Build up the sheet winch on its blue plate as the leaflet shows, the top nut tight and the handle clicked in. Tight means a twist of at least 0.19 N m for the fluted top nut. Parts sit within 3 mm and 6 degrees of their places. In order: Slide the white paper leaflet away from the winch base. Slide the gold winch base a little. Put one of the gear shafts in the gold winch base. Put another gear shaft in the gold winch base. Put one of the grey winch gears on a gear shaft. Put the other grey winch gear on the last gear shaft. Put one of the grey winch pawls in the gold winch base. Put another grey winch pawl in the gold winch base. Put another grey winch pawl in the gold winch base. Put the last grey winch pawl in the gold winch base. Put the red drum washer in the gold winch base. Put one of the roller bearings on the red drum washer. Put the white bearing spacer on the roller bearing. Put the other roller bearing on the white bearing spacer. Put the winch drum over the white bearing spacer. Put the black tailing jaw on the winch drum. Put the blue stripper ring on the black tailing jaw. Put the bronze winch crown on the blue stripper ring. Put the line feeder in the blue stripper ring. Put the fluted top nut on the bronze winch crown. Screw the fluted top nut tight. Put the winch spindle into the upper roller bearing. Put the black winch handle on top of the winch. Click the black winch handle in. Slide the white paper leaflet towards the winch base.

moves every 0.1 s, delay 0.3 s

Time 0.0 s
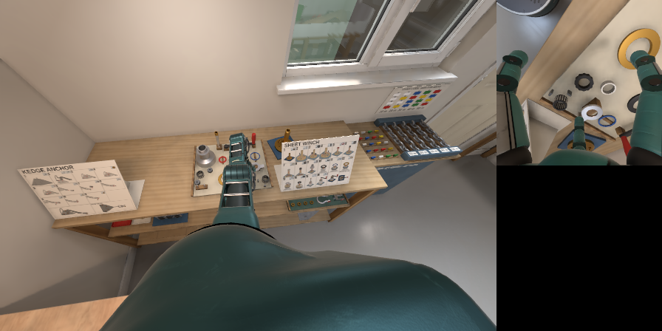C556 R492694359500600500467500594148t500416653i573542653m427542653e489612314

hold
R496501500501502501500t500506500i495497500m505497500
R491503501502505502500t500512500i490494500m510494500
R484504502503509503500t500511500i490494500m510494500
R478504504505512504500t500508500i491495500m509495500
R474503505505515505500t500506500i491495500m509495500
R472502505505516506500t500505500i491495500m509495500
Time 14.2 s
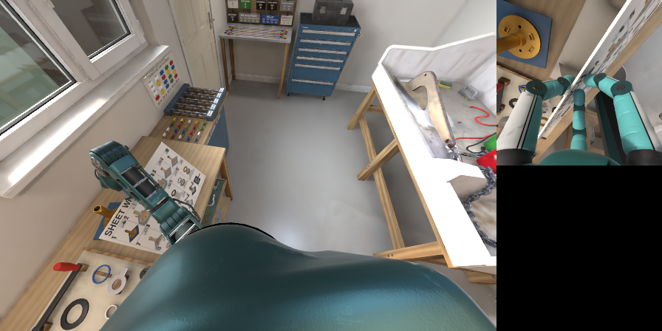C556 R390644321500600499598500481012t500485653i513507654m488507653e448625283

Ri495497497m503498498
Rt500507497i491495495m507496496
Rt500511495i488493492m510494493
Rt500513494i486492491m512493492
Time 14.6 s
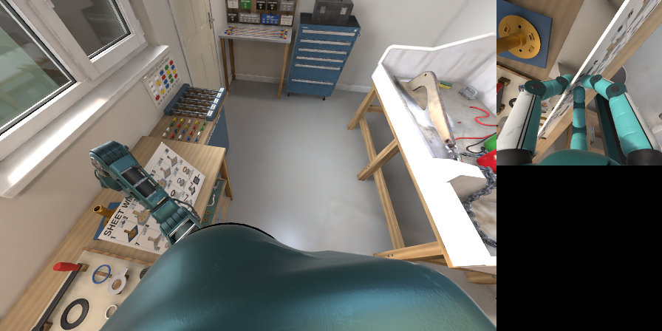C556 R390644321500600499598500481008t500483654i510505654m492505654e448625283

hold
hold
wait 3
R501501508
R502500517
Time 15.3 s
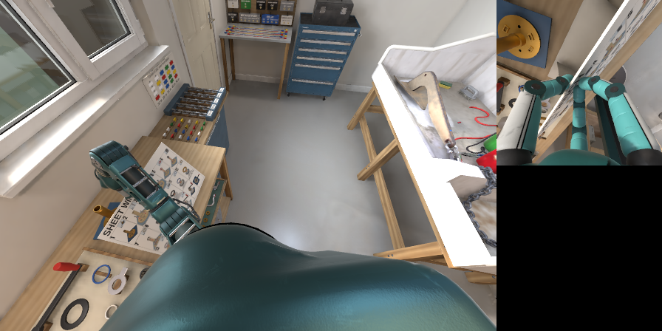C556 R390644321500600499598499481004t500484653i507504652m494503651e448625283

R504500523501500500500
R505500523
R505500523
R505500523
R505500523
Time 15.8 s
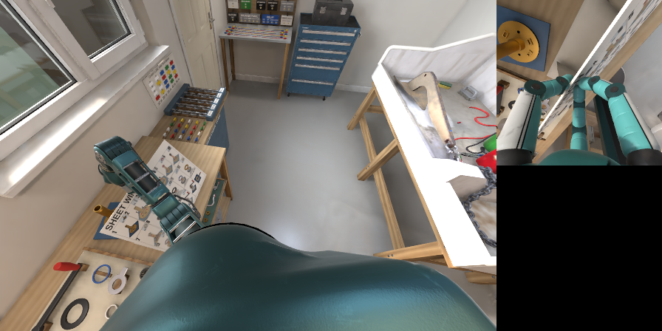C556 R391644327501600500598499481003t500484653i507504652m495503651e448622287

R505500522
R504500522
R504500523
R505500523
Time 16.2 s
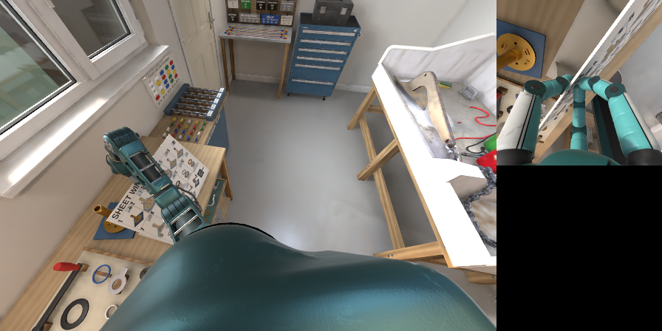C556 R393644336501600500598499481003t500484653i507504652m495503651e449619292

R505500523
R505500522
R505500522
R505500522501500502500
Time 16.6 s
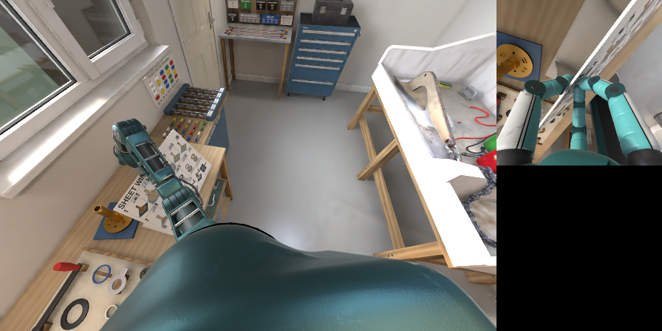C556 R395644345501600500598499481003t500483653i507504652m495503651e450615297

R505500523
R505500523
R505500523
R504500522
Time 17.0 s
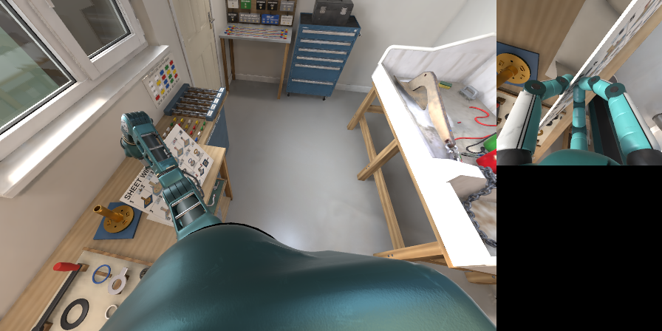C556 R397644354500600500598500481003t500483653i507504652m495503651e451610302

R504500522
R504501520
R504501518
R502501511
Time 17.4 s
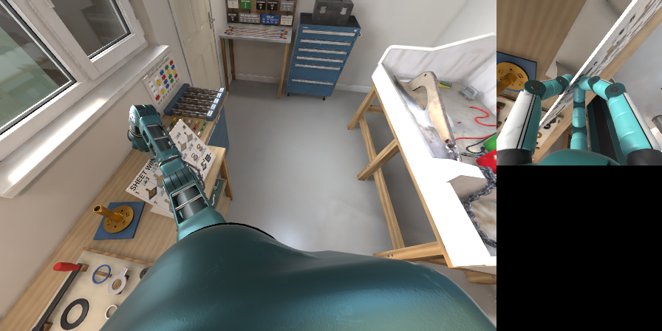C556 R399644363500600500598500481003t500483653i507504652m495503651e451603308

R501500505
hold
hold
hold
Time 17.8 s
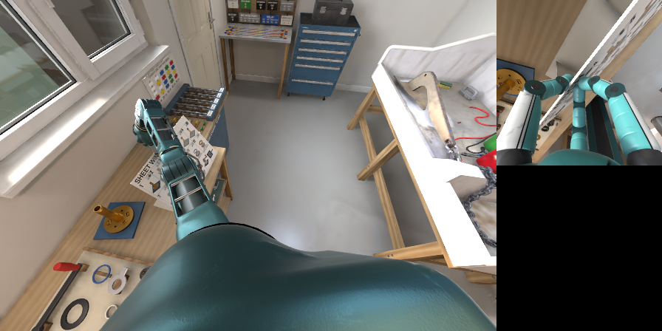C556 R400644369500600500598500481003t500483653i507504652m495503651e452598311

hold
Rt500511495i491495494m507496495
Rt500501497i502501498m495503499
Rt500490499i515509501m483510502
Rt500486499i520511501m479512502
Rt500487500i518510501
Rt500494500i509505500
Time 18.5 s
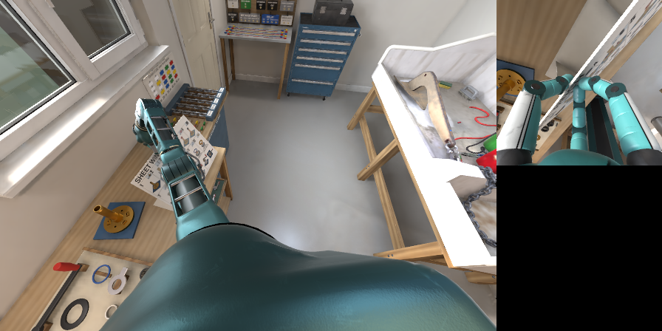C556 R400645369500600500598500481007t500482652i508505651m493504650e452599311

hold
hold
hold
hold
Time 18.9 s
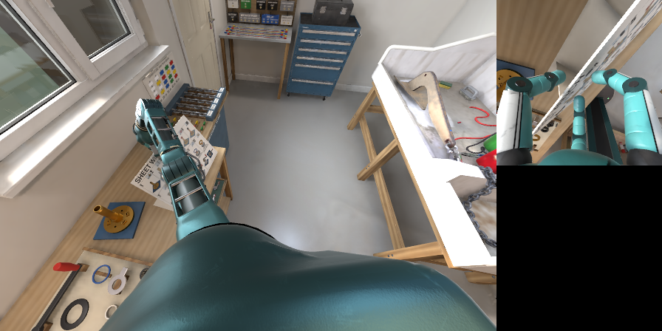C556 R400644369499600501598501481045t500469652i527515652m474515652e452599311

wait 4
R500496500
R500489500
R500483500
R501480499
R501480499
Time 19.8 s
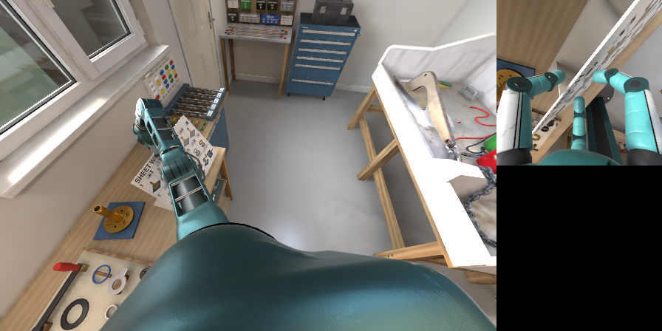C556 R400643369499600501598501481046t500468652i527515652m473515652e452599311

R501483500
R500488500499500500500
hold
R500499500
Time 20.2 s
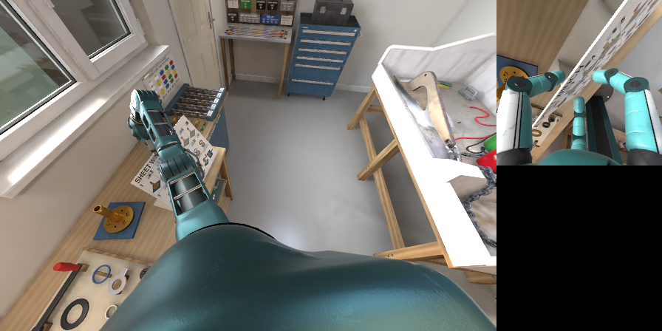C556 R400635369499600501598501481046t500468652i527515652m473515652e451596312

hold
hold
R500496499502498499500t500505500i496498500m505497500
R499493499503494498500t500511500i491495500m509495500
R497494497505490497500t500511500i490494500m510494500
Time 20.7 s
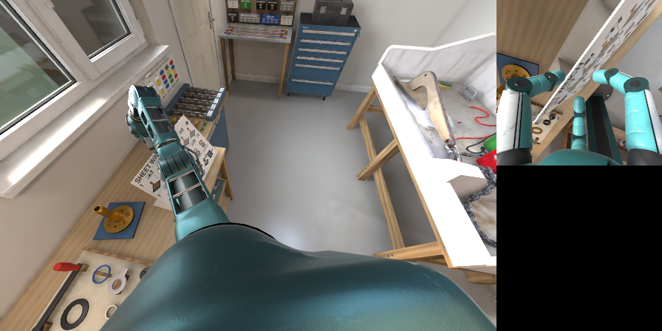C556 R400633369499600500598501481046t500468652i527515652m473515652e451595312

R496497497506487496500t500511500i490494500m510494500
R495500496507484495500t500502499i497498499m504498499
R494500497508483495500t500506498i493496497m508495497
R494501496508482496500t500502500i498499500m502499500
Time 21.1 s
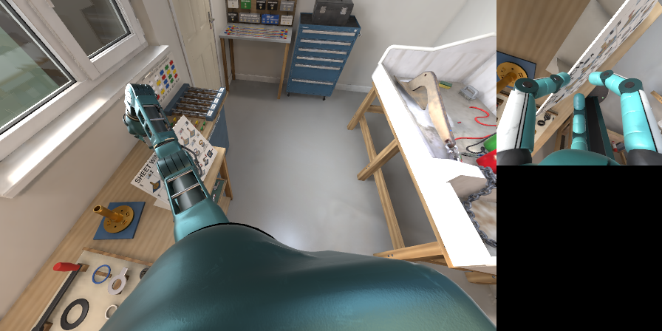C556 R399631369502600505600498491025t500479652i518511652m482510653e449595311

R493501496508482496500t500502500i497498499m503498499
R492501495508481496500t500504498i494496497m506496497
R492500496508481496500t500499500i501501500m499500500
R492501496508482496500t500502499i498499499m502499499
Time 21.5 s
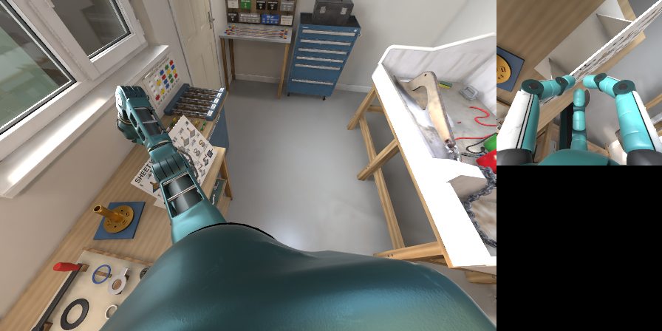C556 R397632368506598517599492515013t500485652i513507651m488507651e447596309

R491500497508482496500t500505498i495497498m505497497
R490499497508482497500t500507497i492495496m509495495
R490498498508482497500
R490499497508482497500t500495503i505503503m495503503
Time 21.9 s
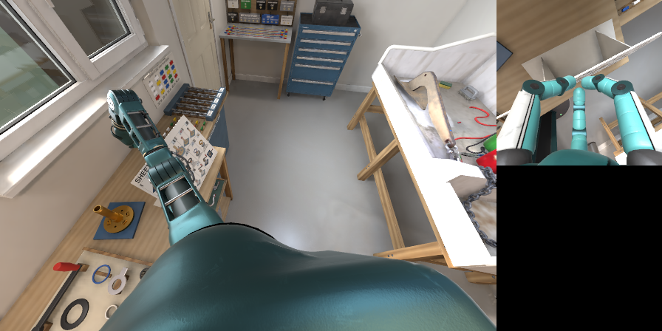C556 R394632366505595530591483539008t500487650i510506650m491505650e444597306

R490499498508482497500t500494504i506503504m493504504
R490498498509482497500
R490498498509482497500
R489498498509482498500
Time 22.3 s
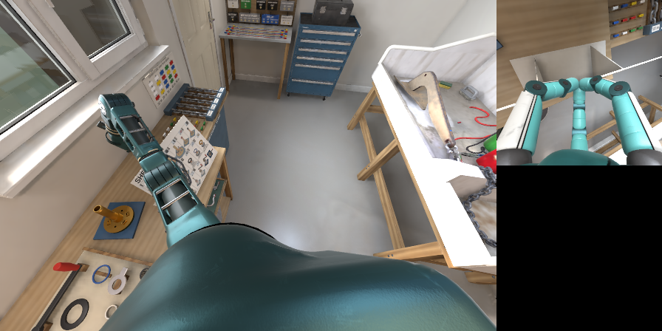C556 R389631366500591542577473558005t500488651i509505650m492505650e443598304

R489497499508482498500
R490496499509482498500
R490496499509482497500
R489497497509482497500
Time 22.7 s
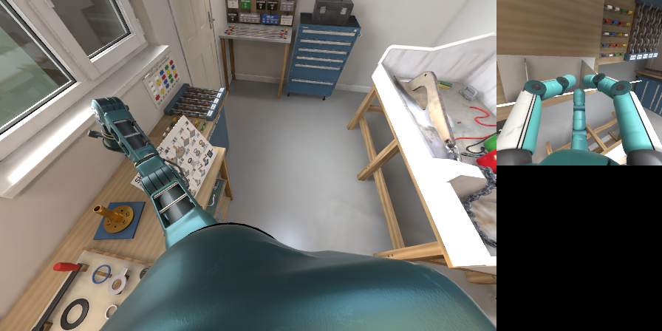C556 R385630365490585552559462572013t500485653i513507652m487507652e441600302

R489496497509482498500
R490496497509482498500
R490496498509482497500
R490496498509482497500
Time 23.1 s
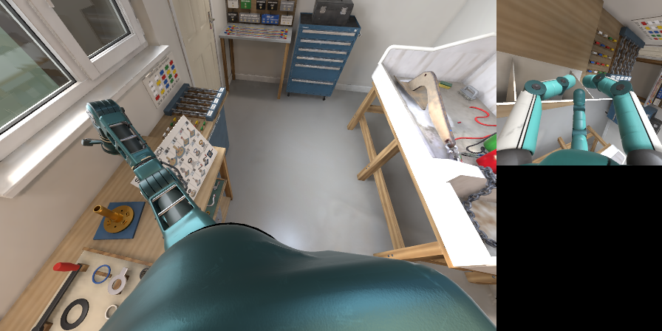C556 R380628365479578559537451579013t500485653i513507652m487507652e440601300

R490496497509482497500
R491496496509482497500
R491495496509482498500
R492496496509482498500
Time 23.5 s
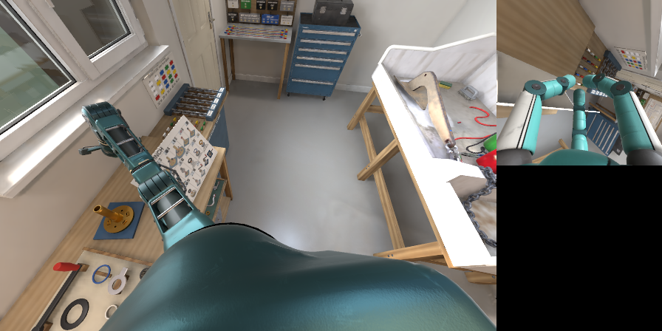C556 R375627364466571561514440578013t500485653i513507652m487507652e440602299

R493496496510482497500
R493496495510483496500
R494497495509483496500
R494497495509483496500
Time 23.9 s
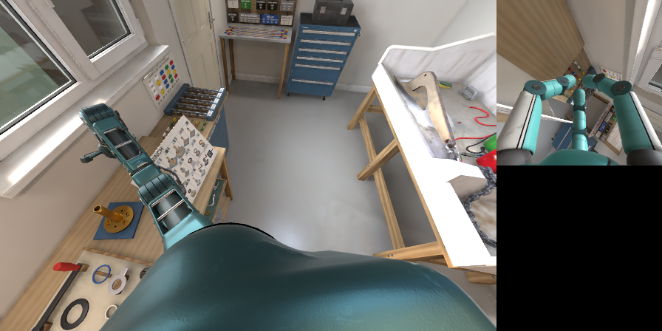C556 R371625362452565560492430571013t500485653i513507652m487507652e440603298

R495497495509482496500
R496497494509482496500
R497498494509483496500
R498498494509484496500
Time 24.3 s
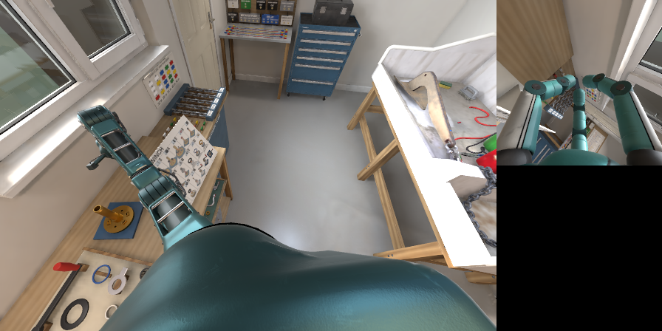C556 R368623360442560555472422556013t500485653i513507652m487507652e439604297

R499499495508485495500
R500499496506488496500
R500499498505491497500
R500500499
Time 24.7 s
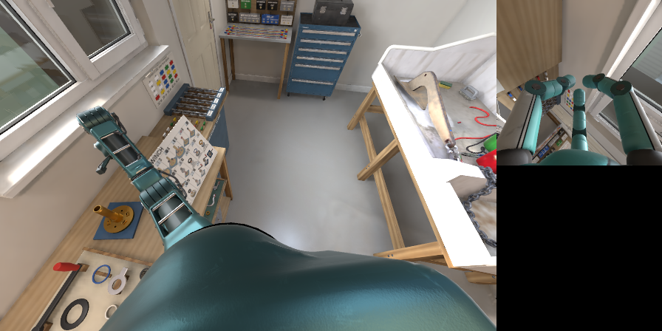C556 R367622357433557547456418537013t500485653i513507652m487507652e440606296

hold
hold
hold
B500500499
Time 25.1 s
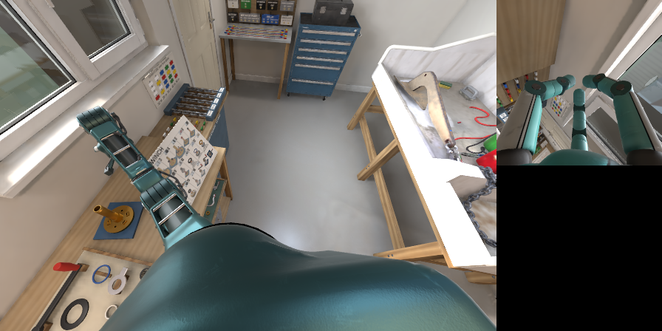C556 R367622356430557543449418527013t500485653i513507652m487507652e440606296

B500500497
B500500496
B502500500
B508500513
R500500500 B518501533
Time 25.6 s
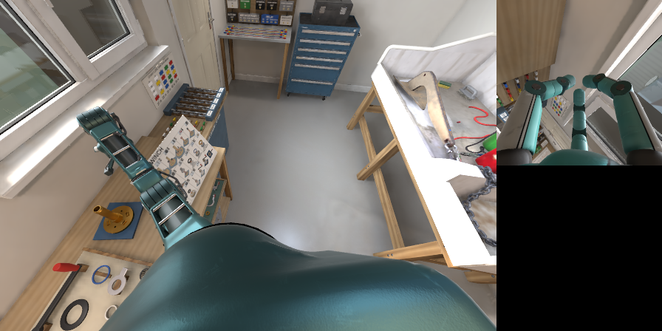C556 R367622356430557543449418527013t500485653i513507652m487507652e440606296

R498501500 B527501551
B533502561
R496503502 B534502561
B530502555
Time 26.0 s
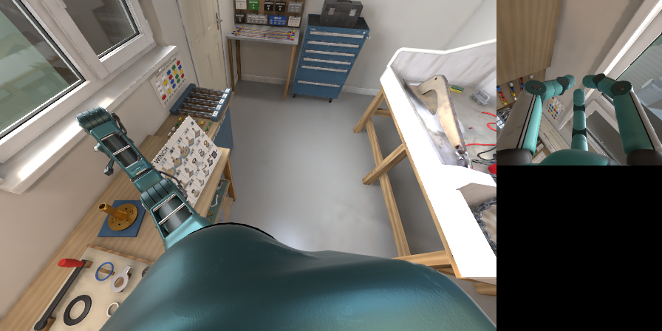C556 R366621356430557543450418527013t500485653i513507652m487507652e439606297

B522501539
R503497497 B511500519
R504497498
hold
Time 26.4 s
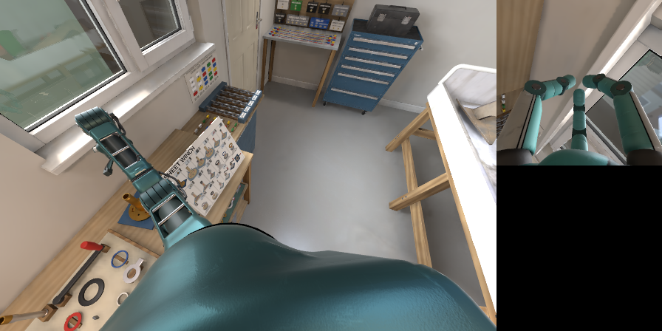C556 R367623355430558543449418527013t500485653i513507652m487507652e441606294

R502499500
hold
hold
hold
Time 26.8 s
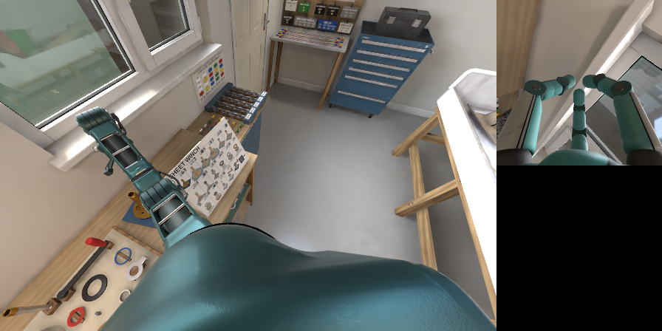C556 R367622356430557543450418527013t500485653i513507652m487507652e439606297

hold
hold
R501500500
R500506500e500505500
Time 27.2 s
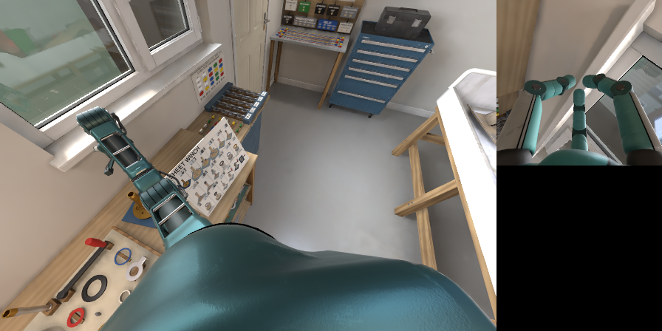C556 R367622356430557543449418527013t500485653i513507652m487507652e440606296

R500513500e500513500
R500520500e500520500
R500525500e500523500
R500526500e501524499
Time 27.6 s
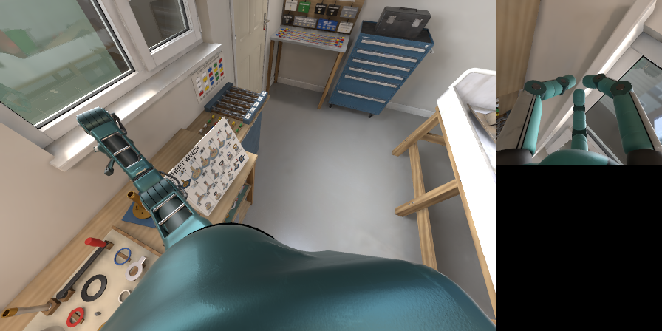C556 R367623356430557543449418527013t500485653i513507652m487507652e440606296

R500524500e500523499
R500522500e500522500
R500522500e500522500
R500521500e500522500
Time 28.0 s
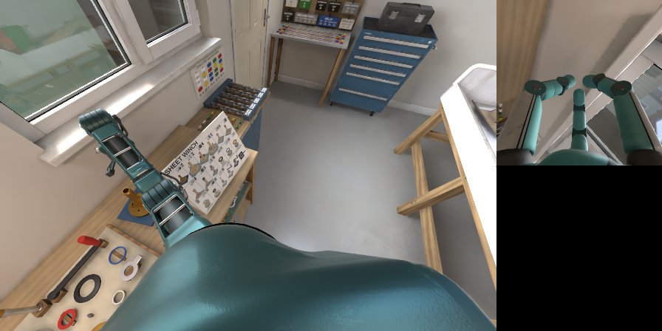C556 R367624356430557543449418527013t500485653i513507652m487507652e440607296

R500521500e500522500
R500521500e500521500
R500521500e500521500
R500521500e500521500
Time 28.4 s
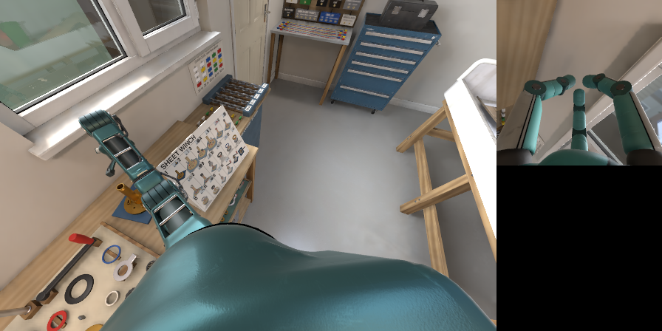C556 R367624356430557543449418527013t500485653i513507652m487507652e440607296

R500519500e499520501
R500513500e499517501
hold
hold
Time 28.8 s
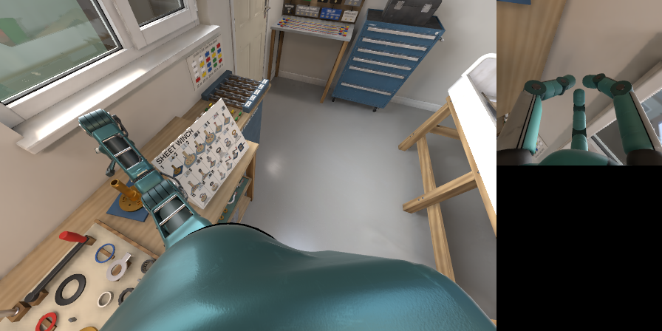C556 R367624356430557543449418527013t500485653i513507652m487507652e440607296

hold
hold
hold
R499501500501497498500
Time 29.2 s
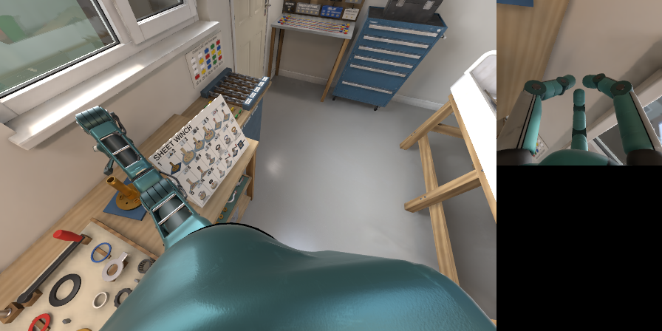C556 R367622356430557543450418527013t500485653i513507652m487507652e440606296

R498501500502493495500
R498501499504489493500
R498502499505487491500
R497501498505485490500
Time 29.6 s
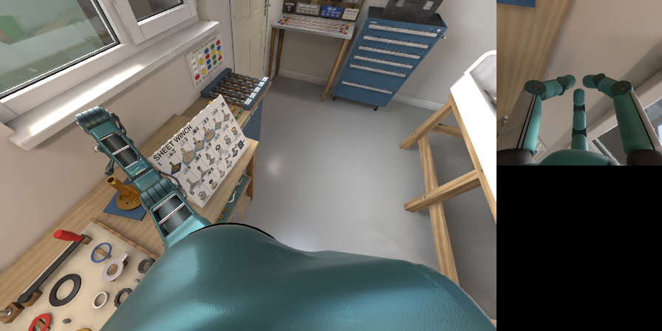C556 R366622356430559540446419524013t500485653i513507652m487507652e439605296

R496500497505483490500
R497500495505483490500
R498500495505483491500
R499500494505483491500
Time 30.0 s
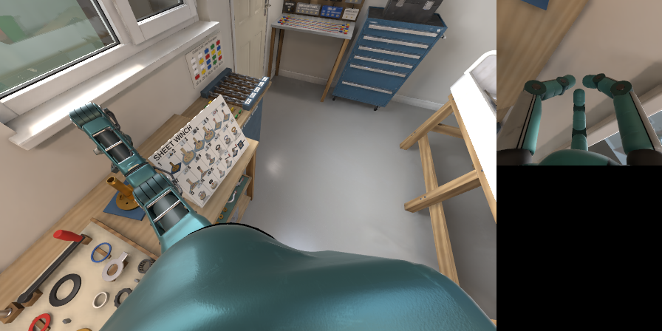C556 R365623355431566530433426505013t500485653i513507652m487507652e437600298

R499500494505482491500
R499499493504482491500
R499499492504482492500
R499499492504482493500
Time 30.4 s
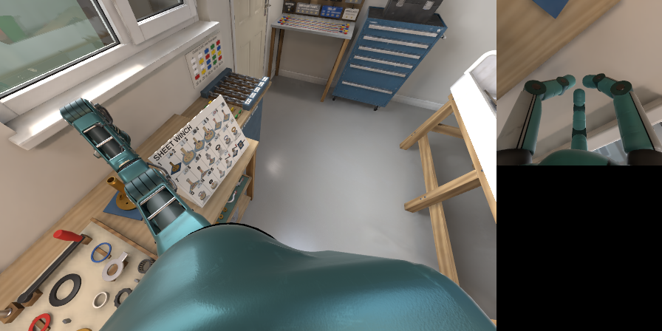C556 R365623352434573517425436482013t500485653i513507652m487507652e434595298

R499500492504482493500
R499498492504482493500
R500498492504482493500
R500499492505481493500
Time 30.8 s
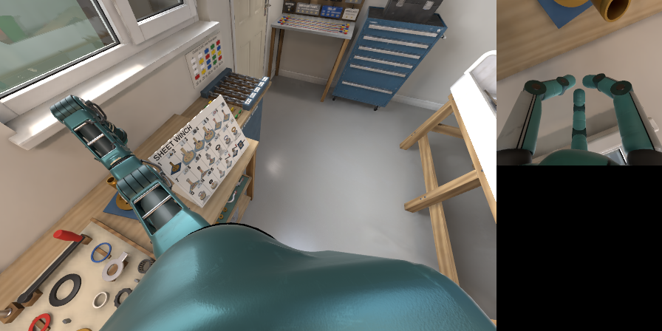C556 R364623349439579505426446459013t500485653i513507652m487507652e432592298

R500499492505481494500
R500498492504481494500
R500498493504482494500
R500498493505482495500
